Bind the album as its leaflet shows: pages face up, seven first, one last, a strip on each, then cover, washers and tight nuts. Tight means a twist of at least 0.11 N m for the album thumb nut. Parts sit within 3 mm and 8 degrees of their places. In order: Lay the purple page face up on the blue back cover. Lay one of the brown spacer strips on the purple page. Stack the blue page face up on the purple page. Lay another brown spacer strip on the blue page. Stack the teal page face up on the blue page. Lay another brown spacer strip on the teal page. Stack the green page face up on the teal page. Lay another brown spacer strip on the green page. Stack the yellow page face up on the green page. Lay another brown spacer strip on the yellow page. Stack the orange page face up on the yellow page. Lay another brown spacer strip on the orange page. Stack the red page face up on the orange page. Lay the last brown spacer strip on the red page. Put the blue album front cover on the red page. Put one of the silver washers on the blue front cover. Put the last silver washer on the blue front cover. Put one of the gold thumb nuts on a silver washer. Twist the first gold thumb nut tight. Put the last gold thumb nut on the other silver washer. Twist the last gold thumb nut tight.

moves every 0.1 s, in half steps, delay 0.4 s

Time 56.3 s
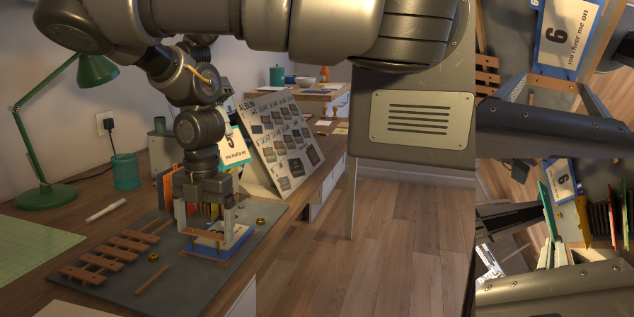C517 R492552477539585465427552545005e525466515 L480591425500600500590500455099e449486386

L502512501
L500510500
L500510500
L500510500
L500512500
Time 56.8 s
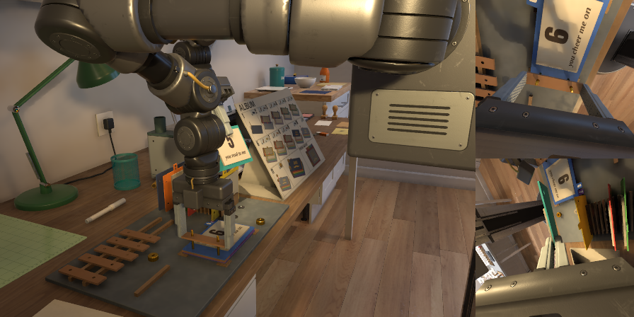C517 R492552477539585465427552545005e525466515 L480594425500600500590500456099e449489387

L501512498
L501512498
L500510500
L500510500
L500508500
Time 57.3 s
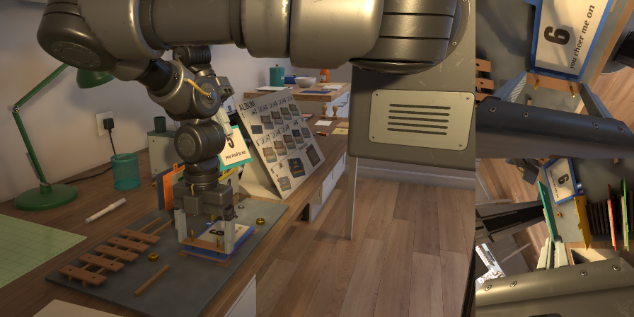C517 R492552477539585465427552545005e525466515 L480597425500600500590500456099e449491387

hold
hold
hold
L500500500500500500514
hold
